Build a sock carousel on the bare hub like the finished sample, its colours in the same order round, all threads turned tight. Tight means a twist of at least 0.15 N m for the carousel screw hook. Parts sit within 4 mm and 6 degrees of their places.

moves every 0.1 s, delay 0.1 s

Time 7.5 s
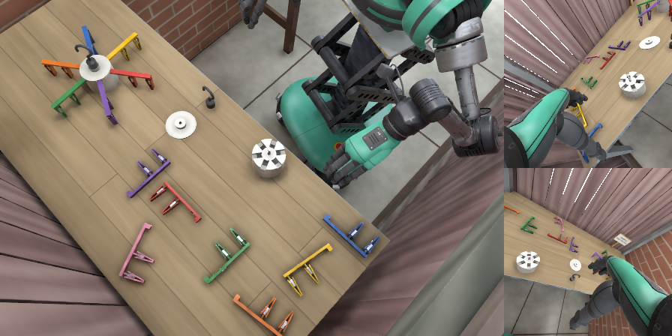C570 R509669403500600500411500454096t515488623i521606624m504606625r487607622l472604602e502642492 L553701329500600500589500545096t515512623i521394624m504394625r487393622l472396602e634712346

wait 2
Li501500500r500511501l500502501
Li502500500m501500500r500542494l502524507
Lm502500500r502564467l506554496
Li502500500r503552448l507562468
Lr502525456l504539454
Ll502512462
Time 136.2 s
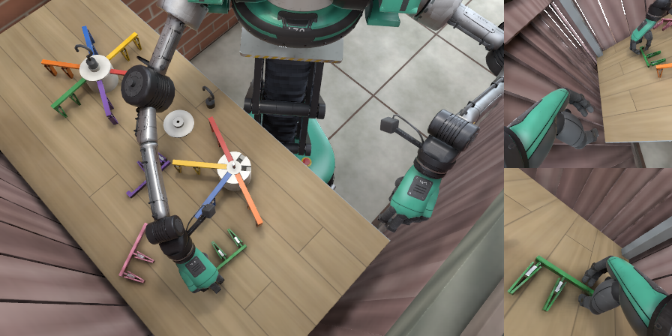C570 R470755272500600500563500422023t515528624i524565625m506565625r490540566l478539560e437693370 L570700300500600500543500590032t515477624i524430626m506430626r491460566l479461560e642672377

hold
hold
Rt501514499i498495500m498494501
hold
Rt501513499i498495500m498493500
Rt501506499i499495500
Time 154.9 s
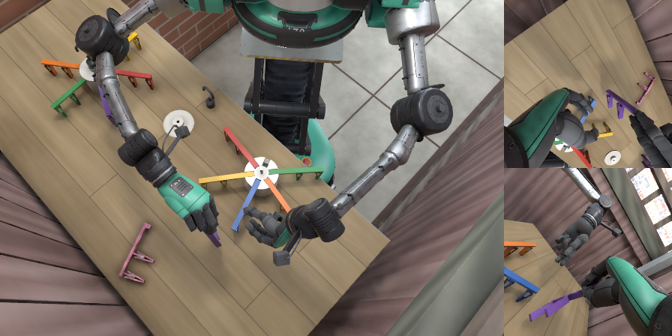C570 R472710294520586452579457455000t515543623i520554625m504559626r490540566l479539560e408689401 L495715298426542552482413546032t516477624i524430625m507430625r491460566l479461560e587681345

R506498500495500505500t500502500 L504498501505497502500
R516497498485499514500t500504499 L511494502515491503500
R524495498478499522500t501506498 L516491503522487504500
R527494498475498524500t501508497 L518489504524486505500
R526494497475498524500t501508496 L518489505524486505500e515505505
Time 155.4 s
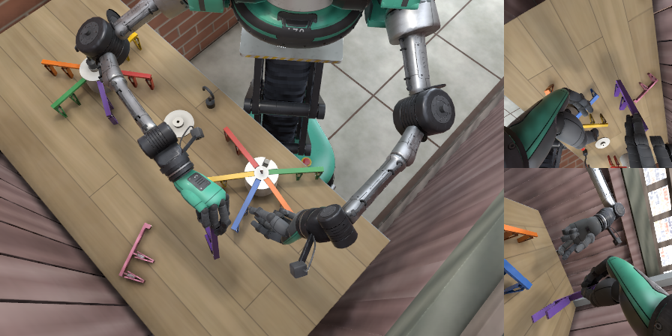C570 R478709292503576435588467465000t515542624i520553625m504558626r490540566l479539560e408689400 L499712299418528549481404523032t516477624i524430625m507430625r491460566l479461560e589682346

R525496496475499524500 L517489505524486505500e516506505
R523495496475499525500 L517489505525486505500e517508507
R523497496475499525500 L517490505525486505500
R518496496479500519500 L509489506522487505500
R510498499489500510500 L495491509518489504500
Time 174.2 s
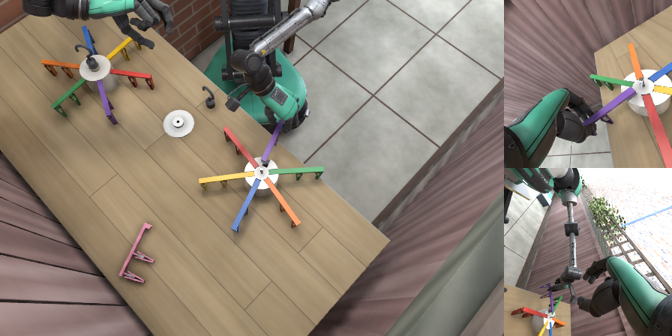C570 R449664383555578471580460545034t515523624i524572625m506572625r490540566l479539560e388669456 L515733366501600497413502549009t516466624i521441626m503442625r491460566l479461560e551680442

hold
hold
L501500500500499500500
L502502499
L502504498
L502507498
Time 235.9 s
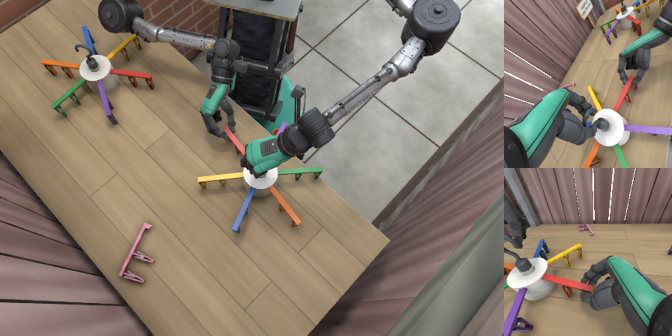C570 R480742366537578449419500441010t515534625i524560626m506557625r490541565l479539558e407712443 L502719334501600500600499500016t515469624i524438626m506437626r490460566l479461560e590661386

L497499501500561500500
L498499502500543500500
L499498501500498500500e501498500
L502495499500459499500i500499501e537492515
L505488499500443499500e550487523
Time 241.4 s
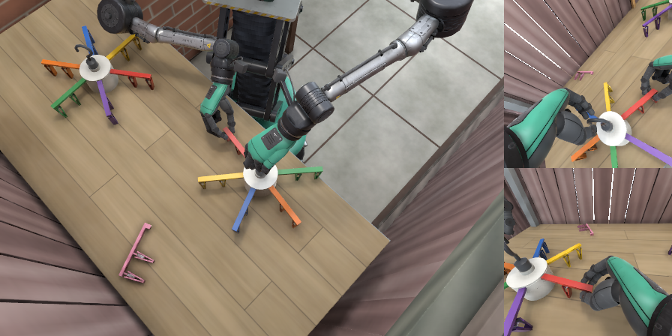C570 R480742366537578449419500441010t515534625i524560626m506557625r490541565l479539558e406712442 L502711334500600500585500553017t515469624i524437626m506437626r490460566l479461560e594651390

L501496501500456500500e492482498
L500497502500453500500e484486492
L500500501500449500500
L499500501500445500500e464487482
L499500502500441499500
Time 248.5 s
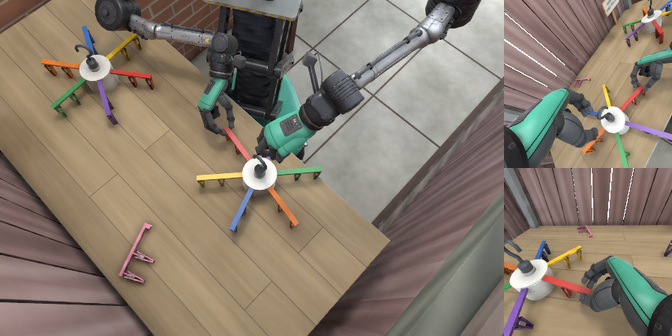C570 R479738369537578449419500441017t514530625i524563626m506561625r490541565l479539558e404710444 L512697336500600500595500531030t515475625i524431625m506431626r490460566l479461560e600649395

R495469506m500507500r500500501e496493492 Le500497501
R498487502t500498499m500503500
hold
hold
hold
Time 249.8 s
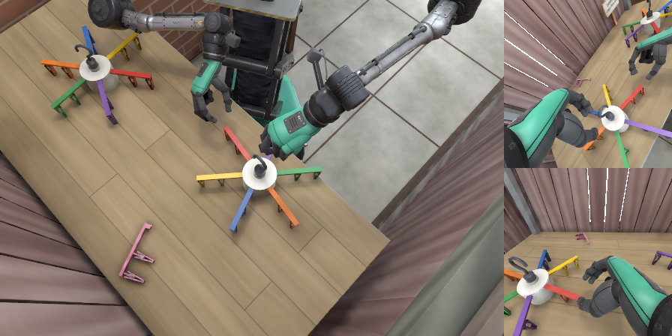C570 R476726372537578449419500441034t515522624i524571626m506571625r490541566l478539559e402708442 L513695336500600500595500531030t515475625i524431625m506431626r490460566l479461560e600648396

done
